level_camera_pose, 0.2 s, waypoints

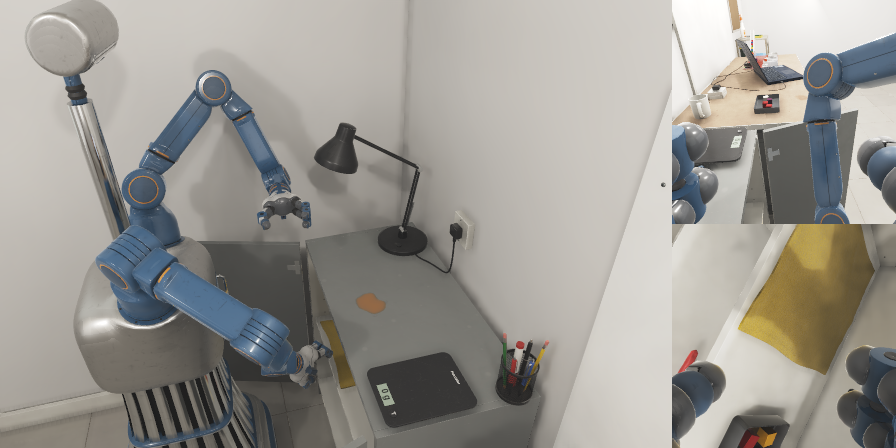R -99 1152 1027, 47 70 54, 46 -72 52, 65, tips 0 -44 116, 15 43 117, -15 43 117. L -158 681 1106, 21 8 -97, -98 0 -21, 82, tips 0 53 116, 15 -51 117, -15 -51 117. Camera 1760, -2 53 85, 100 4 0
R475788507547570554546428552065t500500500i500500500m500500500 L460670526521508403402500479082t500500500i500500500m500500500

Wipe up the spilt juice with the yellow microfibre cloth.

R475794507547570554546428552065i500500501m500500501 L460677526521508403402500479082
